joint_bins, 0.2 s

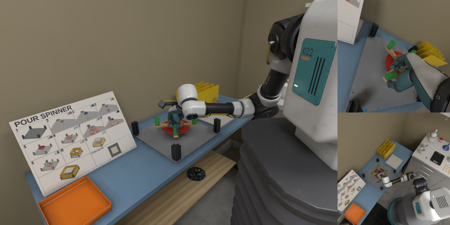R joints -14 34 118 -4 -93 78, 324 -456 105, 0 0 -100, 38 -92 0, 34, tips 15 22 124, 24 71 125, 6 72 125, -10 41 61, -22 40 55. Torso joints 442. Base. Camera 314 346 573, 4 -90 -44, -100 -2 -5

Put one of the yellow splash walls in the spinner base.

130 140 139 140 115 131 91 128 128 128 128 128 128 128 128 128 128 128 130 128 128 130 128 128 128 128
